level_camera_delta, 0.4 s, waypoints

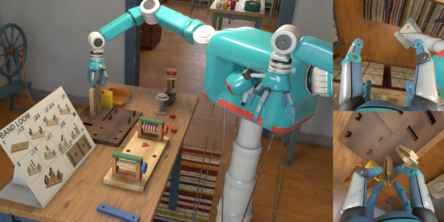R -292 736 1693, 0 100 -1, -96 0 27, 37, tips 0 -25 123, 25 0 123, 0 25 123, -26 0 123. L 333 480 975, 0 100 0, -68 0 73, 126, tips 0 73 123, 73 0 123, 0 -73 123, -73 0 123. Base. Camera 915, 3 46 89, 100 -6 0

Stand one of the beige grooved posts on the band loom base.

R500513500500500500473t500508497i490500496m500490496r511500496 L500500500500500500500 B500500500
